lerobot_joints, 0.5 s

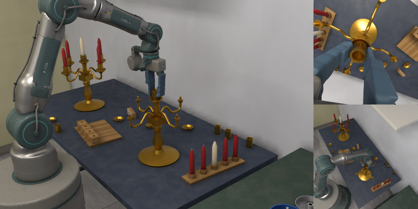R joints 3 18 100 0 62 -10, 544 -31 296, -1 0 -100, -12 99 0, 32. Torso joints 125. Base. Camera -337 -1149 841, 58 72 -39, 77 -64 -5
{"j1.pos": 3.3, "j2.pos": 17.9, "j3.pos": 99.8, "j4.pos": -0.1, "j5.pos": 62.5, "j6.pos": -10.1, "grip.pos": 35, "t1.pos": 125.3, "forward.pos": 0.0, "left.pos": 0.0, "turn_left.pos": 0.0}

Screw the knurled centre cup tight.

{"j1.pos": 4.0, "j2.pos": 19.4, "j3.pos": 97.6, "j4.pos": -0.4, "j5.pos": 62.5, "j6.pos": 54.4, "grip.pos": 0, "t1.pos": 125.4, "forward.pos": 0.0, "left.pos": -0.2, "turn_left.pos": 0.0}
